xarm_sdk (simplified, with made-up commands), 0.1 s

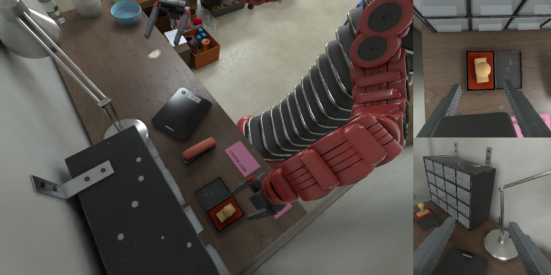R 661 79 308, 30 91 -28, 95 -31 -1, 80. L 440 537 147, 31 9 -95, 55 -83 10, 64. Camera 563 605 706, -5 -44 -90, -100 3 4
right.set_servo_cartesian([661.0, 79.3, 308.3, -178.7, -73.8, 70.5])
right.set_gripper_position(850)
left.set_servo_cartesian([440.0, 537.4, 146.8, 174.0, -18.0, 35.2])
left.set_gripper_position(682)

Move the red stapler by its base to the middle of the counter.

right.set_servo_cartesian([661.0, 79.1, 308.3, -178.8, -73.9, 70.6])
left.set_servo_cartesian([416.9, 531.4, 153.3, 173.7, -17.6, 35.3])
